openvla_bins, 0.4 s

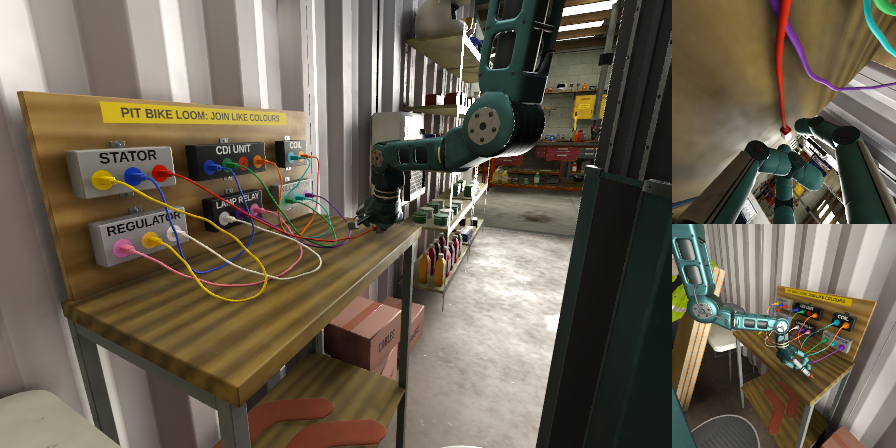R 110 8 918, -5 40 92, -6 -92 39, 34, tips 0 30 107, 20 12 152, -20 12 153. Base. Camera 267, -2 -96 -27

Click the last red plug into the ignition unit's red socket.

129 133 131 128 128 128 59 128 128 128 128 128 128 128 128 128 128 128 128
